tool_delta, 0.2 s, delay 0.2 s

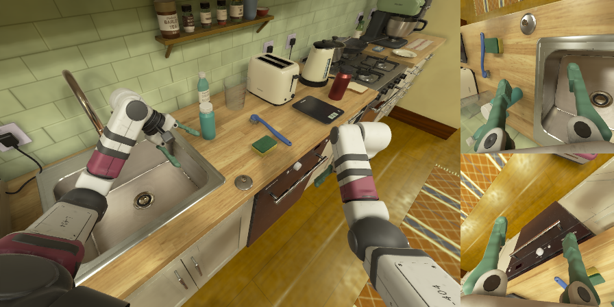R 338 523 359, 0 100 0, -97 0 26, 100. L -141 435 441, 51 85 13, -47 41 -78, 100. Camera 1504, 0 72 69, 100 0 0

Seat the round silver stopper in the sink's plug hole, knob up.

R500500500500500500500 L543488586500508452500
